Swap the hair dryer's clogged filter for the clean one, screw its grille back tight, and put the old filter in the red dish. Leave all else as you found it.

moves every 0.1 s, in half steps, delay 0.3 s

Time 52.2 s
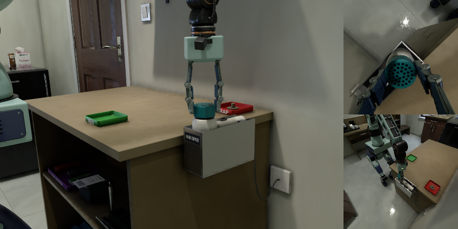C513 R522545473500600501401500512058e458424440

R499502498498570501500e495502516
R499502498498524501514
hold
hold
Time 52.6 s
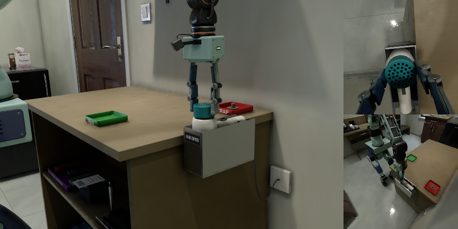C513 R522545473500600500434500575058e456424446

R500502500500500500500
R500500500
hold
hold
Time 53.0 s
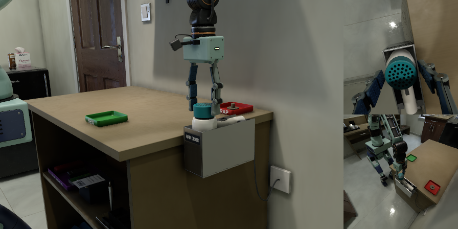C513 R522545473500600500436500577072e456424446

hold
R500500500500452500500
R500500500500404500500
R500500500500384500500
R500500500500386500500e517502465
R500500500501386502500
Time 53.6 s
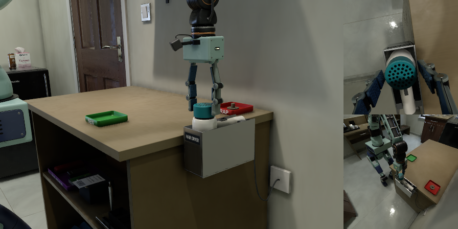C513 R522545473500600500419500559072e457424444

R500502500501388502500
R500502500500384500500
R500500500500386500500
R500500500501384502500e517510465
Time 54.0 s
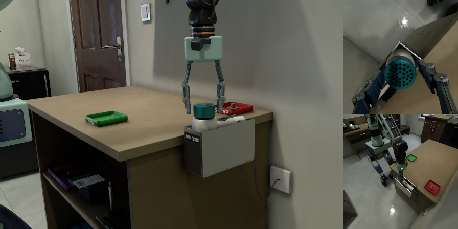C513 R522545473500600500403500478072e460424436

R501500502500386503500
R500500500498386501500
R500500500500384500500e516512464
R500500500501388502500
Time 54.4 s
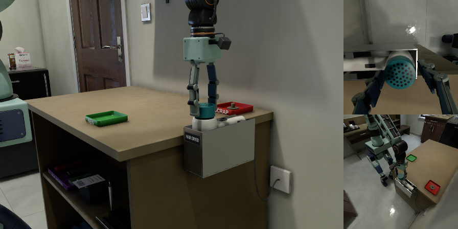C513 R522545473500600500453500412072e463426430

R502500499501386502500
R500502500501386502500
R500502500500384500500e520518466
R500502500500386500500
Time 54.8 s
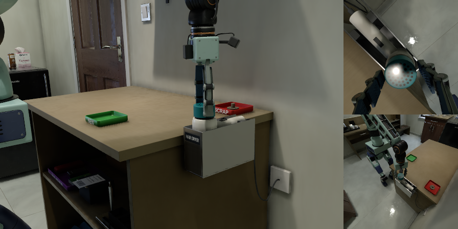C513 R522545473500600500527500404072e466428424

R500500500500388500500
R498500501498384501500
R500500500498386501500e518528467
R500500500501386502500
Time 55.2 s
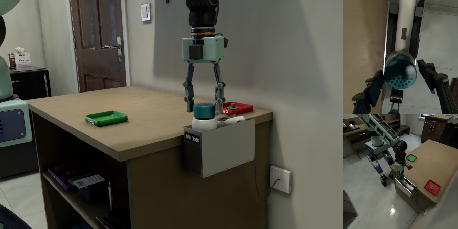C513 R522545473500600500590500457072e469431417

R502500499501384502500
R501500502500386500500
R500502500498388501500e517528475
R500502500498386501500
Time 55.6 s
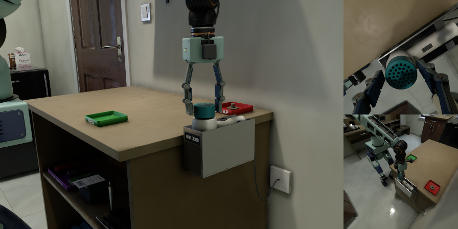C513 R522545473500600500586500551072e474438409

R500500500501386502500
R498500501501386502500e514532475
R500500500500386500500
R501502502500386500500e513534481
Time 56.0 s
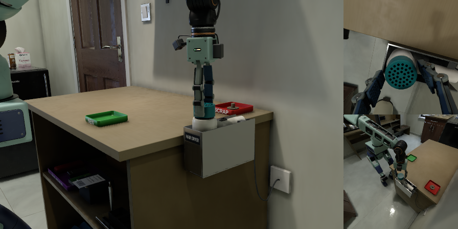C513 R522545473500600500528500596072e476442405

R500500500500394500500
R500500500500432500500
R500500500500476500460
R500502500500496500460
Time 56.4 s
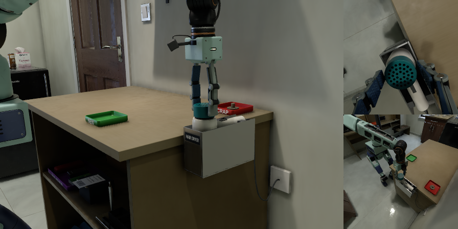C513 R522545473500600500447500585072e479449401

R500500500500500500460
R500500500500502500460
R500500500500502500490
R500500500500500500490
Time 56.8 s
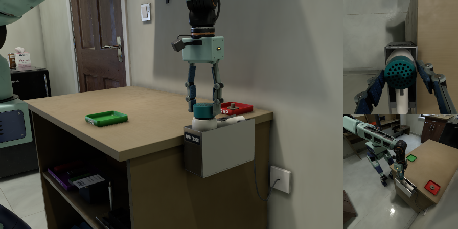C513 R522545473500600500423500564061e480451399

R500500500500500500490
hold
hold
hold
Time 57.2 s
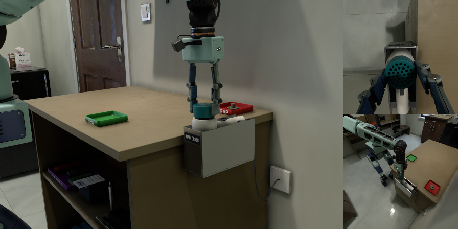C513 R522545473500600500424500564058e480451399

hold
R500500500500544500500
R500500500500588500500e494480512
R500500500500604500500
R500500500500602500500
R498500501500604500500e489474518
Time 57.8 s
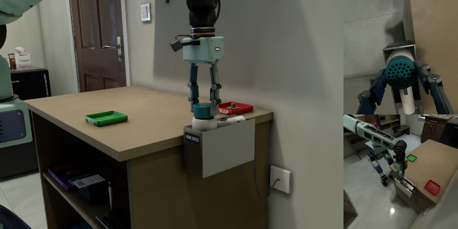C513 R522545473500600500449500586058e479449401

R498500501500606500500
R499500498500604500500
R500500500499604498500e487474519
R500500500499606498500
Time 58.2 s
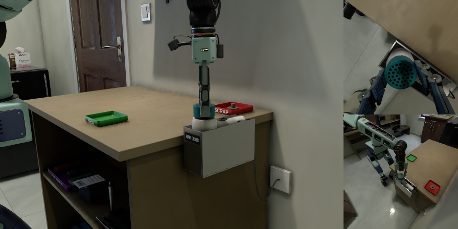C513 R522546473500600500524500597058e477443405

R500500500499606498500
R499500498500606497500
R499500498499604498500
R500500500499606498500e486480525
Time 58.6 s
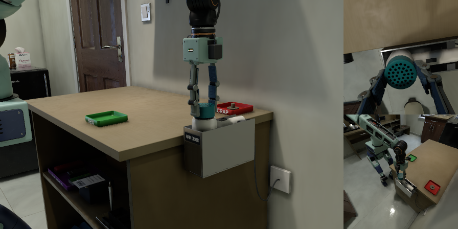C513 R522546473500600500580500560058e475439409

R502500499499606498500
R502500499499606498500
R502500499499604498500
R500500500499606498500
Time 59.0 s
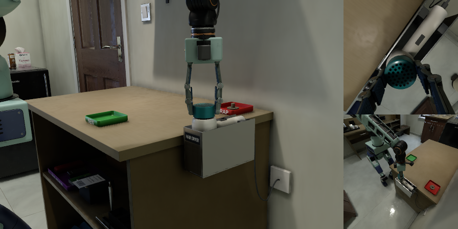C513 R522546473500600500599500486058e471434414

R500500500499606498500e484484529
R500500500499606498500
R499500498499606498500
R499500498497604500500
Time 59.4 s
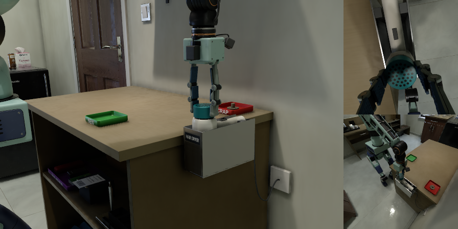C513 R522546473499600501560501420058e468430421

R500500500497604500500e488492531
R500500500497604500500
R500500500497604500500
R500500500497606500500
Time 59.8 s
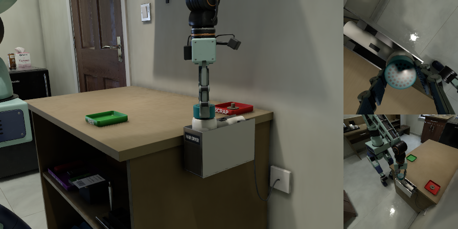C513 R522546473500600501476501403058e464426428

R499500498498606501500
R500500497498604501500e492498526
R499500498498604501500
R499500498498604501500
